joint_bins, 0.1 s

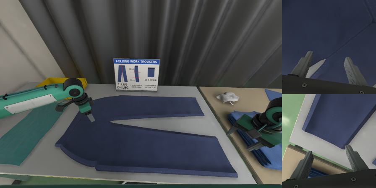R joints 107 103 -104 139 -90 95 -89, 314 -443 190, -1 -1 -100, 82 58 -1, 69. L joints 85 65 -89 123 86 -88 3, 474 299 158, 0 -1 -100, 82 58 0, 67. Torso joints 634. Base. Head 0 42. Camera 137 -1 631, 74 0 -67, 0 -100 0

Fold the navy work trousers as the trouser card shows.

122 134 126 130 122 122 138 154 125 139 126 131 124 132 107 149 128 128 128 128 128 128
